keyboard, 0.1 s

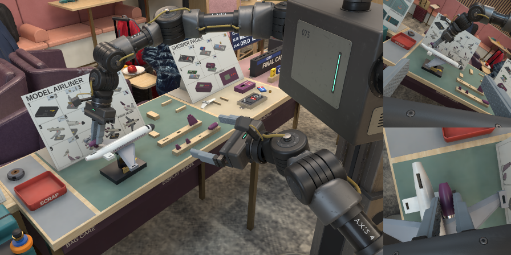R -347 633 987, -22 94 -25, -74 0 67, 19. L 29 441 688, -74 19 65, 59 -30 75, 110. Base. Camera 787, -2 52 86, 100 3 0

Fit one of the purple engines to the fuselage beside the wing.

R> f1 x19
